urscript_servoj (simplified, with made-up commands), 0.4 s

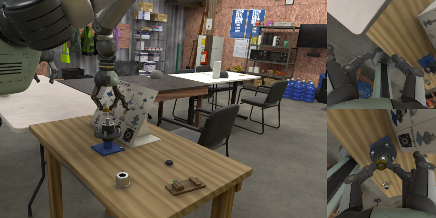R joints 123 12 -129 115 -49 18 -133, 453 -62 178, -1 0 -100, 77 -64 0, 19, tips 0 -20 144, 23 78 145, 0 16 146, -23 82 144. L joints 133 55 -134 120 -73 17 -98, 453 321 235, -1 0 -100, 40 -91 -1, 47, tips 0 33 145, 23 -102 129, 0 -32 147, -23 -102 129. Torso joints 655. Base. Camera -287 -749 459, 84 48 -27, 51 -86 6
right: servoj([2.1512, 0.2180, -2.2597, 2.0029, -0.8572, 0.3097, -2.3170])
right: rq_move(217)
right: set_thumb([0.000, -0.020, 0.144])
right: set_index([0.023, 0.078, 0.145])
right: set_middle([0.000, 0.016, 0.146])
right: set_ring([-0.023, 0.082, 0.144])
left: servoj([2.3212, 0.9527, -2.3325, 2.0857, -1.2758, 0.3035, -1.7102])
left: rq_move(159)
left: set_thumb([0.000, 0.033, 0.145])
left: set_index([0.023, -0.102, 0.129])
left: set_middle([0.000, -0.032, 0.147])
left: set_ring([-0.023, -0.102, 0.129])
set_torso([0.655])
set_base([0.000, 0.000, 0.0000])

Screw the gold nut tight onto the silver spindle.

right: servoj([2.1639, 0.2422, -2.2907, 2.0357, -0.8396, 0.2928, -2.4752])
right: rq_move(247)
right: set_thumb([0.000, -0.008, 0.140])
right: set_index([0.023, 0.079, 0.145])
right: set_middle([0.000, -0.002, 0.139])
left: servoj([2.3221, 0.9528, -2.3325, 2.0853, -1.2767, 0.3043, -1.7110])
left: rq_move(158)
left: set_thumb([0.000, 0.034, 0.145])
set_base([0.000, 0.000, 0.0003])
